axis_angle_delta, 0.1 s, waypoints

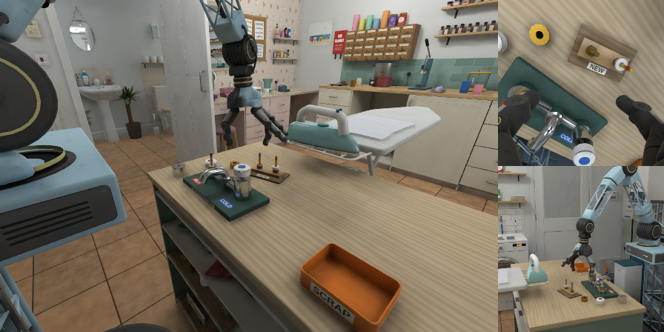R 622 129 150, 6 -6 -100, 59 -80 8, 107, tips 0 -70 176, 30 124 157, 0 60 178, -30 125 157. Camera 129 -455 386, 59 70 -40, 76 -65 -1

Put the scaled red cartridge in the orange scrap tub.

position: -9.4 6.1 0.1; rotation: -0.01 0.01 1.00 46.6; gripper: 7.1; thumb: 0.0 1.6 0.0; index: 0.0 0.0 0.0; middle: 0.0 -2.2 0.0; ring: 0.0 0.0 0.0
